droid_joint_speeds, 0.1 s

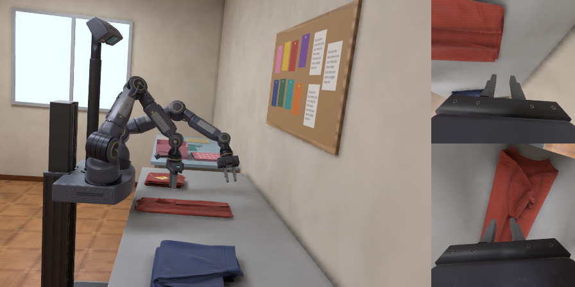R joints -71 61 -54 113 43 43 -26, 369 -17 132, 0 0 -100, -34 94 0, 30. L joints 4 62 18 60 -2 47 -86, 665 40 166, 19 -56 -81, 98 9 17, 29. Torso joints 583. Base. Camera 371 -1739 642, 11 98 -16, 99 -9 10

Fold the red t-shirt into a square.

[0.00, 0.00, 0.00, 0.00, 0.00, 0.00, 0.00, 0.72, -0.04, 0.06, -0.15, -0.20, -0.53, 0.56, 0.22, 0.73, 0.002, 0.000, 0.000, 0.00]
